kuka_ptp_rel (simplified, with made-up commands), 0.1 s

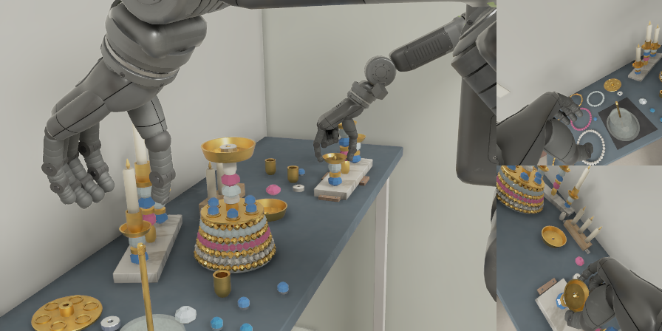R joints 50 90 -76 107 88 -28 -9, 383 -427 93, 0 0 -100, 92 39 0, 35, tips 15 13 124, 15 80 125, 6 45 63, -10 43 56, -22 42 51. L joints 48 117 -43 120 113 -50 12, 327 434 337, 0 -20 -98, -100 0 -1, 47, tips 15 -16 124, 21 -78 126, 4 -78 125, -12 -78 122, -27 -80 109. Torso joints 364. Base. Camera 13 841 518, 40 -86 -32, -91 -41 -5

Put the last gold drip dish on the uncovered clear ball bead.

R: PTP_REL {A1 0.29, A2 0.63, A3 0.39, A4 0.78, A5 -0.28, A6 -0.55, A7 0.89}
R: GRIP(37.1)
R: SET_thumb({thumb_x -0.1, thumb_y -1.8, thumb_z -0.1})
L: GRIP(47.7)
